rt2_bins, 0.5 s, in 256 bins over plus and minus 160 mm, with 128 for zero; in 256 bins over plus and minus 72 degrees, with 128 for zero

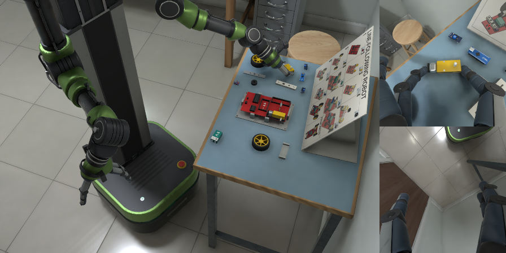R 395 -360 981, 0 0 -100, 17 99 0, 126, tips 0 -75 146, 12 74 147, -12 74 147. L 401 550 822, 22 66 -72, 90 -42 -11, 90, tips 0 41 145, 12 -96 133, -12 -35 151. Base. Camera 1031 -566 2059, -45 40 -80, 71 71 -5

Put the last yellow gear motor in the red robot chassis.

0 128 128 128 128 128 128 0 128 128 128 128 128 128 128 128 128 136 116 158 109 128 135 99 128 128 128 128 124 125 128 128 129 128 128 128
